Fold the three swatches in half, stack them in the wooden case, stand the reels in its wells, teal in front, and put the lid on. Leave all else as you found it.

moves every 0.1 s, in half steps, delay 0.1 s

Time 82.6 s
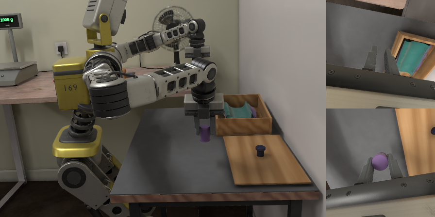C518 R529602498504595530599500486031e472551434 L535586631500600500599500486018e481550675

R574500578
R574498578
R574498578
R574498578
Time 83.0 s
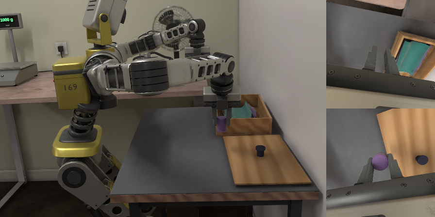C518 R543602513504595530599501486031e489545443 L535586631500600500599500486018e481550675

R574500578
R574500578e570484581
R574500578
R574498576
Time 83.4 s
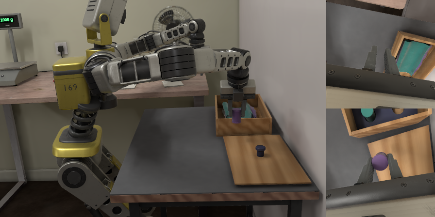C518 R559601530504595530599501486031e506541459 L535586631500600500599500486018e481550675

R569498573
R555498558
R541500540
R523500520
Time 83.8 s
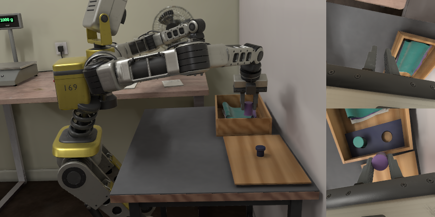C518 R572601545504595530599500486031e517542478 L535586631500600500599500486018e481550675

R507502505
hold
hold
hold
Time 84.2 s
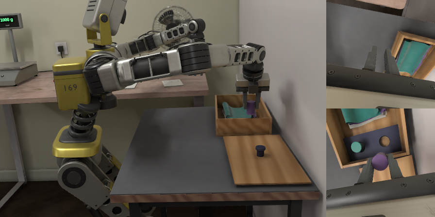C518 R574601547505595531599500486031e518542481 L535586631500600500599500486018e481550675

hold
R510508516
R519520533
R524538544
R524552546
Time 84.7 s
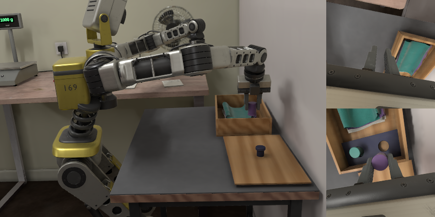C518 R577604551504595530599500486031e520544486 L535586631500600500599500486018e481550675

R516556529
R506554509
R500540500
R500528500
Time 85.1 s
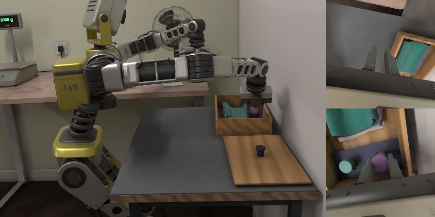C518 R579617556504595531599500486031e522552494 L535586631500600500599500486018e481550675

R500522500
R500520500
R500510500
hold
